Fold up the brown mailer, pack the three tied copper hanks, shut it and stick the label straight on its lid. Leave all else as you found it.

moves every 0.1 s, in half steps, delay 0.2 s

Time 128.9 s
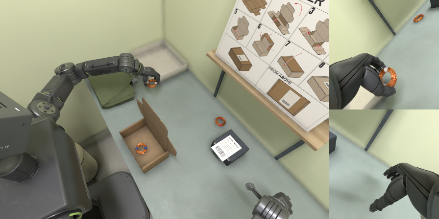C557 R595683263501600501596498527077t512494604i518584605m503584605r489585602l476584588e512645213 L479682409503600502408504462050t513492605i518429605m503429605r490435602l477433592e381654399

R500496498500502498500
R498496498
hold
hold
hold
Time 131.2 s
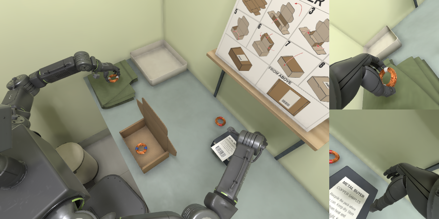C557 R583683330502600501582497557077t512494604i518584605m503584605r489585602l476584588e521645255 L416683420502600502429503430050t513492605i518429605m503429605r490435602l477433592e327653372

B493497548
B494498536
B496498523
hold
hold
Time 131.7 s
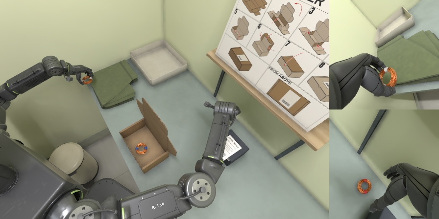C557 R566683359502600502570497571077t512494604i518584605m503584605r489585602l476584588e519645272 L386683417502600502443503418050t513492605i518429605m503429605r490435602l477433592e309654356

hold
hold
hold
R507540507
R516584520
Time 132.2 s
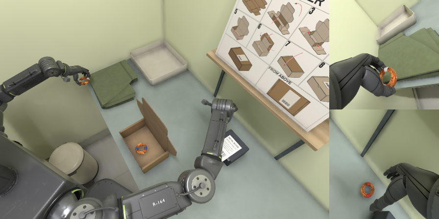C557 R566683360502600502569497572077t512494604i518584605m503584605r489585602l476584588e520645272 L385683417502600502443503418050t513492605i518429605m503429605r490435602l477433592e309654356

R522616526500498500500
R520616524
R513600513
R504576504
R500548498
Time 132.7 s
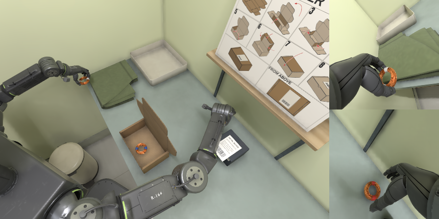C557 R570701364501600502569498573077t512494604i518584605m503584605r489585602l476584588e513652283 L385683417502600502443503418050t513492605i518429605m503429605r490435602l477433592e309654356

hold
hold
Rt500503500i500497500m500498500r500498500l500498501
Rt500509500i500491500m500492500r500492500l501493503
Rt500512500i500488500m500489500r500489500l501490504
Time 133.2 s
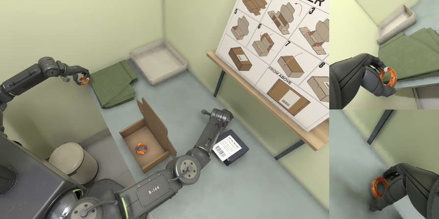C557 R570709364502600502569497572077t512494604i518584605m503584605r489585602l476584588e511654285 L385683417502600502443503418050t513492605i518429605m503429605r490435602l477433592e309654356

Rt500511500i500488500m500489500r500489500l500491503
Rt500511500i500488500m500488500r500489500l500490501
Rt500502500i500495500m500488500r500488500l500488500
Ri499500500m500500499r500495500l500495500
Rt500510500i500498500m500501499
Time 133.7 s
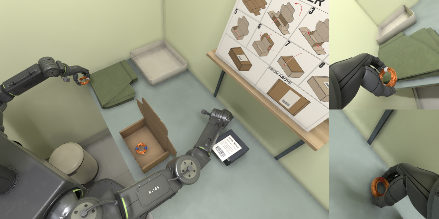C557 R570709364502600502569497572052t513505605i518570606m503570606r489569602l477570592e511654285 L385683417502600502443503418050t513492605i518429605m503429605r490435602l477433592e309654356

Rt501519499i500495500m500500499l500502500
Rt501521498i500491499m500496499
Rt501518498i499490499m500494499
Rt501518498i499488499m500493499r500499500l500499500
hold
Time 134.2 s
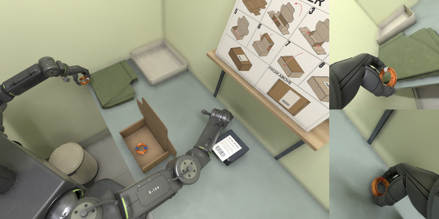C557 R570709364502600502569497572051t513508605i518571605m503572605r489566602l477567592e511654285 L385683417502600502443503418050t513492605i518429605m503429605r490435602l477433592e309654356

hold
R494476495m501493499
R489456491
R479444484
R472444475
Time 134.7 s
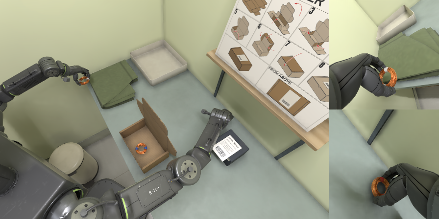C557 R570706364502600502569497573051t513508605i518571605m503571605r489566602l477566592e513653283 L385683417502600502443503418050t513492605i518429605m503429605r490435602l477433592e309654356

R459450468e532488435
R449460461e530490432
R459476468e521492450
R476488480 Lt499480497i498510499
hold
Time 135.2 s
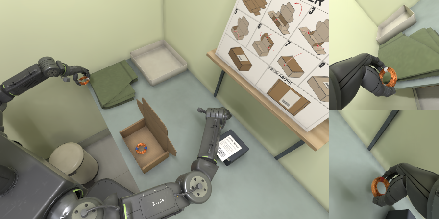C557 R562697359503600502569497572051t513508605i518571605m503571605r489566602l477566592e519651269 L385683417502600502443503418050t513492605i518429605m503429605r490435602l477433592e309653356

hold
hold
hold
R498492498t500518498 L498494498
R498482498e497486506 L498482498e504488502
R498466498e497468506 L500466498e504470502
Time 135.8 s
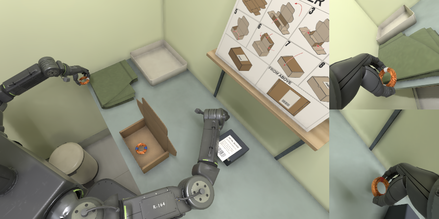C557 R561697358502600502569497572051t513508605i518571605m503571605r489566602l477566592e519651268 L385683417502600502443503418050t512492605i517429605m503429605r490435602l477433592e309653356

R498448498e497450506 L500448498e504452502
R498436498e499442506 L500436496e504444502
R498428498e499438506 L498428498e504442504
R500432498e499440506 L498432498e504444504
R500442498e499446506 L498442498e504448502
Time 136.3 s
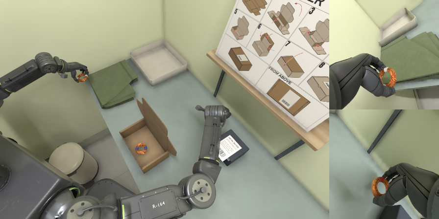C557 R561688358502600502569497572051t513508605i518571605m503571605r489566602l477566592e520641268 L385674417502600502443503418050t512492605i517429605m503429605r490435602l477433592e309644356

R498446498e497448506 L498446498e504450502
R498446498e498448504 L500446498e504448502
R498452498e497448506 L500452498e502448500
R498466498e497460506 L498466498e502458500
R498482498 L498482498
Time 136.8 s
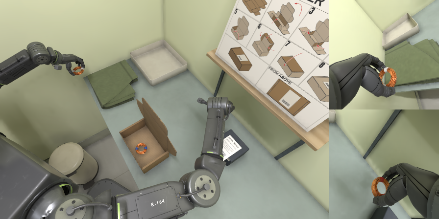C557 R561675358502600502569497572051t512508605i518571605m503571605r489566602l477566592e520630268 L385662417502600502443503418050t512492605i517429605m503429605r490435602l477433592e309632356

hold
hold
hold
B500501497
Lt501480497i500510500m500509498 B498502487
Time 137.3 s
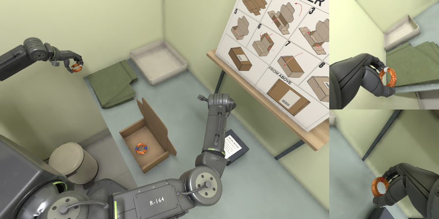C557 R561673358502600502569497573051t512508605i518571605m503571605r489566602l477566592e519627268 L385659417502600502443503418050t512492605i517429605m503429605r490435602l477433592e309629356

B495505472
B493508457
B492511445
B491513436
B490514431
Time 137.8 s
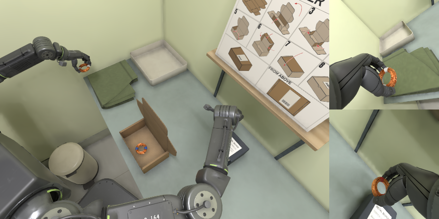C557 R568672336502600502577497564051t512508605i518571605m503571605r489566602l477566592e516627252 L400659416502600502434503425050t513492605i518429606m503429605r490435602l477433592e317629364

B490513430
B490513433
B491512439
B492510448
B494507461
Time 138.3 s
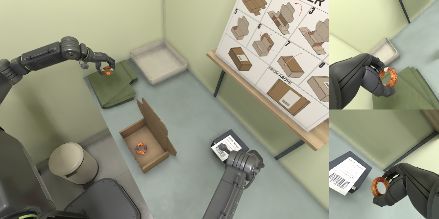C557 R573673289502600501591497542051t512508605i518571605m503571605r489566602l477566592e501627221 L431659409502600502417503444050t513492605i518429606m503429605r490435602l477433592e337629380

B496504476
B499502490
hold
hold
hold
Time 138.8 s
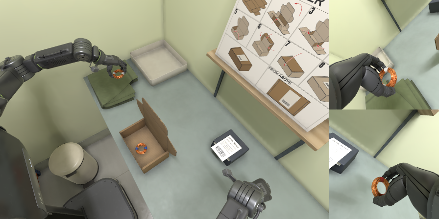C557 R572673274503600501594497535051t512508605i518571605m503571605r489566602l477566592e495627212 L440659405503600501413503451050t513492605i518429606m503429605r490435602l477433592e345629384

hold
hold
hold
R498498498
hold
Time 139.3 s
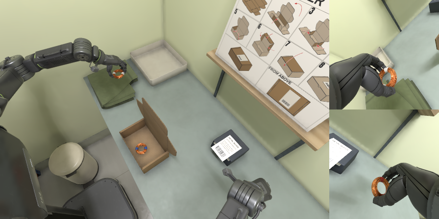C557 R572672274503600501594497535051t512508605i518571605m503571605r489566602l477566592e495627212 L440659405503600501413503451050t513492605i518429606m503429605r490435602l477433592e345629383

hold
R490498499500498500500 L497502492500502500500
R454504500500486500500 L491526463500514500500
R411510502500470500500 L486554428500528500500
R381514503500460500500 L481576402500536500500
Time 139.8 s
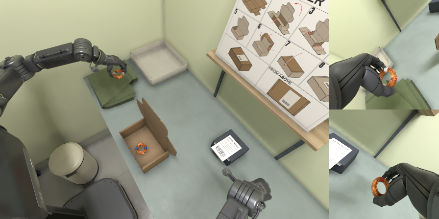C557 R570673275503600501593497537051t512508605i518571605m503571605r489566602l477566592e495627210 L440660403503600501412503453050t513492605i518429606m503429605r490435602l477433592e344629383

R367514504500456500500 L478582392500540500500
R363516506500454502500 L480584390500542500500
R363518506500454502500 L488580390498542500500
R363518506500452502500 L506570392498536500500
R363516506500452502500 L524556392498526500500
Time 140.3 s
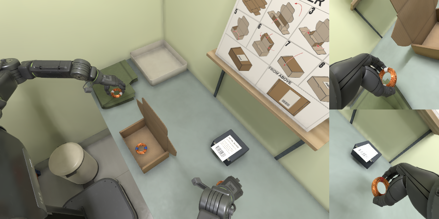C557 R544676276503600501578497563051t512508605i518571605m503571605r489566602l477566592e489628194 L436677382503600501402503480050t513492605i518429606m503429605r490435602l477433592e337631380

R363516506500454502500 L550538392500516500500
R363518504502454502500 L570522394
R363518504502454502500e485490470 L586512395
R371516504500456502500e488490475 L592508396
R407510504500468502500 L594506396
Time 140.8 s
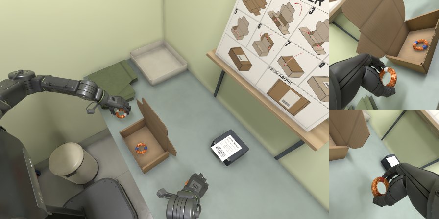C557 R516680278503600502552497585051t512508605i518571605m503571605r489566602l477566592e484626185 L447686359503600501400503492050t513492605i518429606m503429605r490435602l477433592e350647376

R448504501 L589504402
L565502430
L534500461
hold
hold
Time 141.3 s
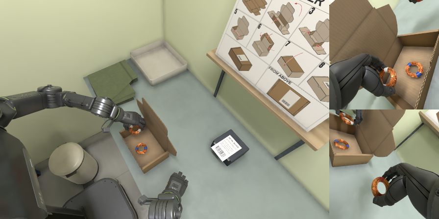C557 R504682278501600503540497592051t512508605i518571605m503571605r489566602l477566592e483626183 L463687342502600501400502492050t513492605i518429606m503429605r490435602l477433592e370659368

hold
hold
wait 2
R498500502 L496498502
hold
hold
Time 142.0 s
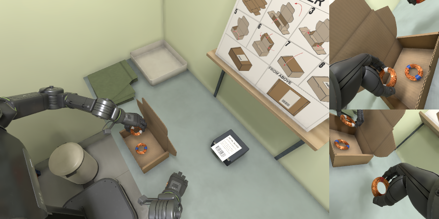C557 R504682279501600503540497592051t512508605i518571605m503571605r489566602l477566592e483626183 L463687341503600501400503492050t513492605i518429606m503429605r490435602l477433592e370659368

R498498500
hold
hold
L498534500
L500568500
L500590500
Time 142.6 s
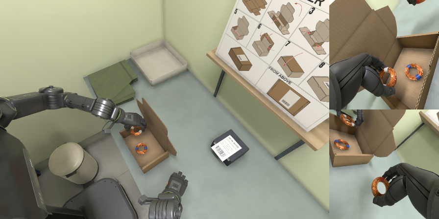C557 R504682279501600503540497592051t512508605i518571605m503571605r489566602l477566592e483626183 L463688342503600501400503492050t513492605i518429606m503429605r490435602l477433592e370659368

L500588500500502500500
L498576500
L496564500t501485498i499508499m501506499r500501500e495512488
L496540500t500495500i500503500m500502500r500501500e499506494
Lt500501500i500499500m500499500r500499500l500499500
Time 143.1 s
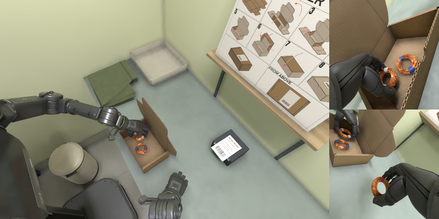C557 R504682279501600503540497592051t512508605i518571605m503571605r489566602l477566592e483626183 L463706342502600500400502493050t513492605i518429606m503429605r490435602l477433592e367664364

L498504500t500501500i500498500m500499500r500498500l500498500
Lt500501500i500498500m500498500r500497500l500497500
Lt500502500i500497500m500497500r500497500l500497500
Lt500506500i500495500m500494500r500493500l500494500
Lt500508500i500493500m500494500r500487500l500489498
Lt500506500i500496500
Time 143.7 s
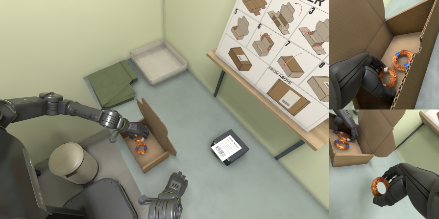C557 R504682279501600503540497592051t512508605i518571605m503571605r489566602l477566592e483626183 L463708342503600500400503493057t513495605i518426606m503426605r489432602l477429592e367664364

Lt500502500
L498492500i499500500
L498458500
R493498505 L498418500
R472504538 L494388497
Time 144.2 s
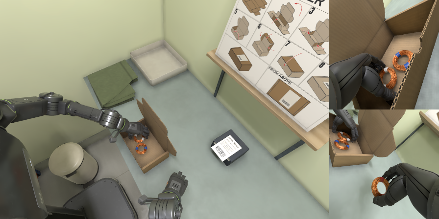C557 R504682279501600503540497592051t512508605i518571605m503571605r489566602l477566592e483626183 L463708342502600500400502493068t513502605i518421606m503421605r489420602l477419590e367663364

R449508574500502500500 L486382499500504500500t500503500i500496500m500496500r500497500l499497499
R432512602 L458404520498522498500t500508499i500494500m500491500r500491500l499493497
R425512614500504500500i500489499m500494500 L430430546496544496500t500509499i500493499m500491500
R421512615 L410450566497560492500i500494499r500494500l500495497
R419512615500504498500e509562623 L401456573497566492500l500498499
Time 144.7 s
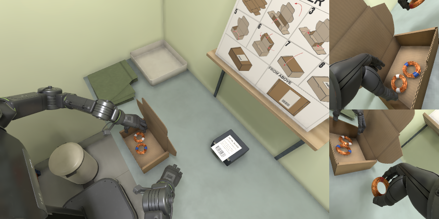C557 R497684291501600502541497591051t512508605i518571605m503571605r489566602l477566592e487635196 L460687343503600500400503500079t513507604i517415606m503414605r489413602l476415588e364655372

R421512615e500556629 L399458575495568489500
R426512608502504500500e493548624 L401458575495568489500
R449508576 L403456577495566489500
L409458572495562489500
L437466548497546492500
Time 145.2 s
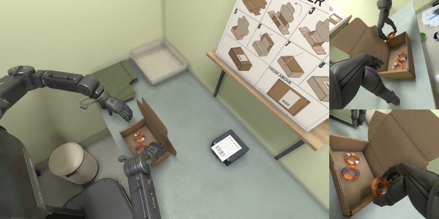C557 R481687315501600502544498590051t512508605i518571605m503572606r489566602l477566592e488647221 L440679358508600495412509546080t513511603i517411604m503411605r489410602l476412586e342634381

L468480523
L489492507
hold
hold
R498498498
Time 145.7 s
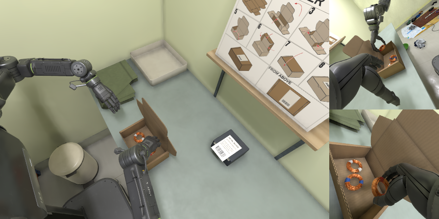C557 R479687318501600503544497590051t512508605i518571605m503572606r489566602l477566592e488647222 L430674366511599491426514566080t513511603i517411604m503411605r489410602l476412586e337628381

hold
hold
R498498496 L499498494
hold
R500498496
hold
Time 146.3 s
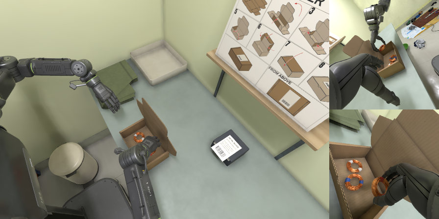C557 R479687318501600503544497590051t512508605i518571605m503572606r489566602l477566592e487648222 L430674366510599491426514566080t513511603i517411604m503411605r489410602l476412586e337628381

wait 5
Rt502518498
hold
hold
hold
hold
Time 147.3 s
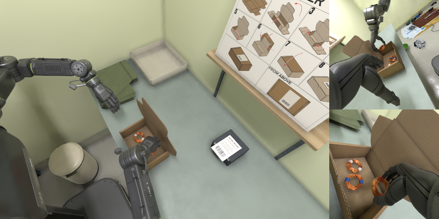C557 R479687318501600503544497590051t513508605i518571605m503571606r489566602l477566592e488647222 L430674366510599491426514566080t513511603i517411604m503411605r489410602l476412586e337628381

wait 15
Rt500518497i499489499m501494499
hold
hold
hold
hold
hold
hold
hold
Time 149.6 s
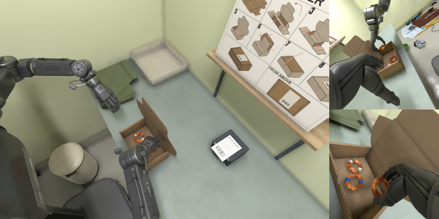C557 R479687318501600503544497590051t513508604i518571605m504571606r489566602l477566592e488647222 L430674366510599491426514566080t513511603i517411604m503411605r489410602l476412586e337628381

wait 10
R498534498
R496568496
R496590496
R496588496
R498578496500498498500
R498562496t501514499i499491499m500495499
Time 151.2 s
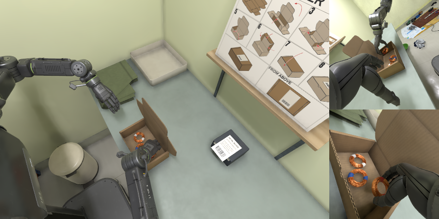C557 R479700318501600502544497590051t512508604i518571605m504571606r489566602l477566592e484653222 L430674366510599491426514566080t513511603i517411604m503411605r489410602l476412586e337628381

R498540496t500505500i500497500m500498500
R498520498500500500500t500499500i500501500m500501500r500501500l500501500
Rt500499500i500501500m500502500r500502500l500502500
Rt500499500i500502500m500502500r500503500l500503500
Rt500498500i500503500m500503500r500503500l500503500
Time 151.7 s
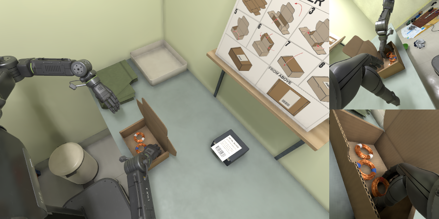C557 R479709318501600502543497590054t512506604i518572605m504573606r489566602l477567592e482656222 L430674366510599491426514566080t513511603i517411604m503411605r489410602l476412586e337628381

Rt500494500i500506500m500505500r500507500l500506500
Rt500490500i500507500m500507500r500512500l500512498
Rt500490500m500505500
hold
R498492498t500501500i499500500
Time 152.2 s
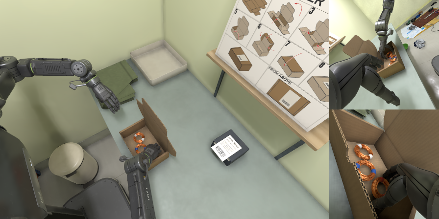C557 R479709318501600502543498590070t512497604i518580605m503580606r489578603l477579590e482656222 L430674366510599491426514566080t513511603i517411604m503411605r489410602l476412586e337628381

R498456498e516480501
R498416498t500503500e526466500
R497388494e532456501
R495378488502498500500t500497500i500504500m500503500r500504500l499503499
R505370464510482501500t500491499i500508500m500509500r500508500l499507496
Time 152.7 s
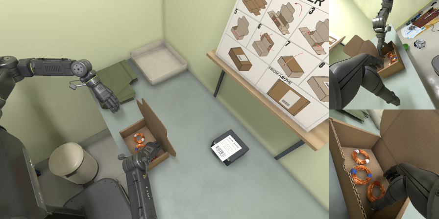C557 R479698318501600503543497590069t513498605i517580605m503580606r489580602l477581589e485651221 L430674366510599491426514566080t513511603i517411604m503411605r489410602l476412586e337628381

R522366438520464504500i500508499
R534362419526450504500r500506499
R538360409530446505500
R538358409532444505500
R538360413532444505500
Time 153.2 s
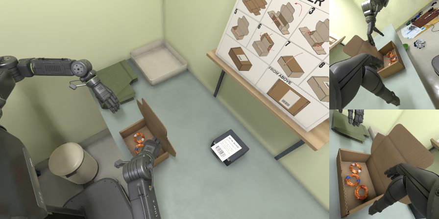C557 R483670306498599515520486597081t513489603i517589604m503589606r489589602l477585587e490635203 L430674366510599491426514566080t513511603i517411604m503411605r489410602l476412586e337628381

R539366423532446507500
R540376439533448507500
R532402479531460513500
R524436522526476518500
R517478574520494526500
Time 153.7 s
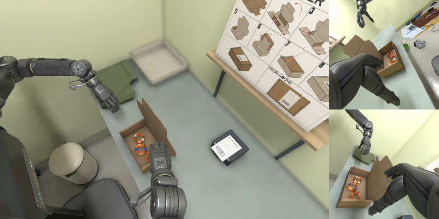C557 R489644293484593533485465592081t512489603i517589604m503589606r489590602l477585587e486621185 L430674366510599491426514566080t513511603i517411604m503411605r489410602l476412586e337628381

R510512615513506529500e533546597
R503534641511512533500e531552619
R501540645509514531500
R498532604506512523500
R497518556 L498498498
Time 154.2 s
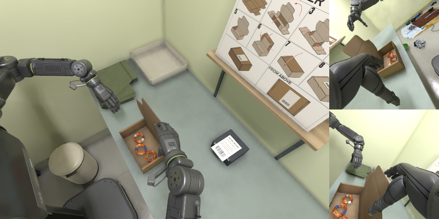C557 R492644315466584543494453588081t512489603i517589604m503589606r489590602l477585587e493629205 L430674366510599491426514566080t513511603i517411604m503411605r489410602l476412586e337628381

hold
hold
hold
hold
hold
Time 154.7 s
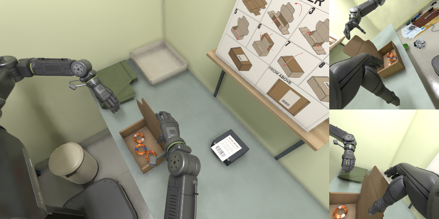C557 R491647323463581545500451587081t512489603i517589604m503589606r489590602l477585587e493632211 L430674366510599491426514566080t513511603i517411604m503411605r489410602l476412586e337628381

hold
R500498498
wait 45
Rt508505502i501503499m500502499
Rt533525500i502509496m500509498r500504499l499503498
Rt549551488i503522487m500519496r499512496l498504498
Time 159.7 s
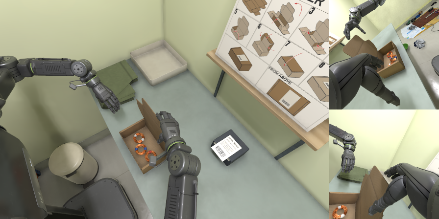C557 R492647323463581545500451587081t514490604i518589604m503590606r489590602l477585587e493632211 L430674366510599491426514566080t513511603i517411604m503411605r489410602l476412586e337628381

Rt541571470i504528479m500528489r498519491l494510493
Rt506574460i503521483m500528483r497521487l491515487
Rt486551470i502510490r498515489l492514487
Ri501504495m500510491
Ri501504496r499507493
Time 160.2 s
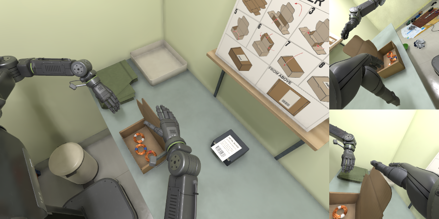C557 R492647323463581545500451587030t559578568i522616587m503624590r486614589l469598578e493632211 L430674366510599491426514566080t513511603i517411604m503411605r489410602l476412586e337628381

Rt494504498m500502498
Ri500501499r499504496l499502497
Ri500501499
Ri500501499r500501499
Ri500501499
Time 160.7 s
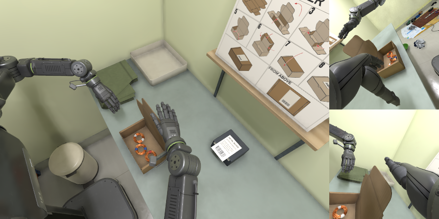C557 R492647323463581545500451587024t547587562i522619584m503629586r485621582l467602574e493632211 L430674366510599491426514566080t513511603i517411604m503411605r489410602l476412586e337628381

Ri500501499
Ri500501499
hold
Ri500501499
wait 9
R495524493502502500500
R489544489
R485554487
R483546486
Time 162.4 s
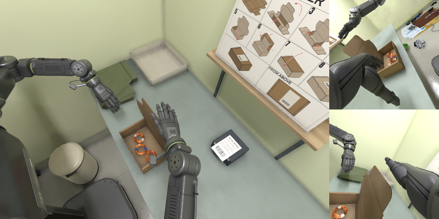C557 R491649323464581546500451587025t547587562i523621582m503629586r485622582l467602574e493634210 L430674366510599491426514566080t513511603i517411604m503411605r489410602l476412586e337628381

R481536486502500496500
R477528484505500492500
R472522479507500487500
R470518477510500483500
R470518477514500479500
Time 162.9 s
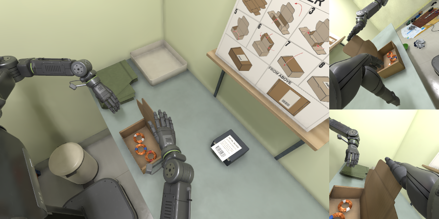C557 R488658320466581548500449586025t547587562i523621582m503629586r485622582l467602574e490637206 L430674366510599491426514566080t513511603i517411604m503411605r489410602l476412586e337628381

R472520479518500476500e487508469
R474524482523500468500
R477526484525500464500
R483530488528500460500m500499501
R489534493528500458500
